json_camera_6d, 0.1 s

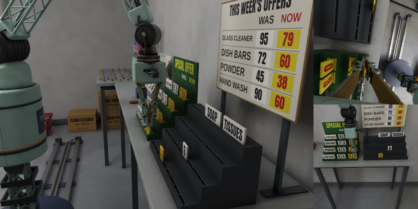R -32 66 1037, 0 97 26, -98 5 -20, 4. Camera 1245, 0 -96 -26
{"arm": {"position": [-0.032, 0.066, 1.037], "rotation": [0.209, 0.256, -0.944, -0.978, 0.053, -0.202], "gripper": 0.004}}

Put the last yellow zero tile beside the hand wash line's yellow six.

{"arm": {"position": [-0.032, 0.071, 1.039], "rotation": [0.209, 0.254, -0.944, -0.978, 0.055, -0.202], "gripper": 0.000}}
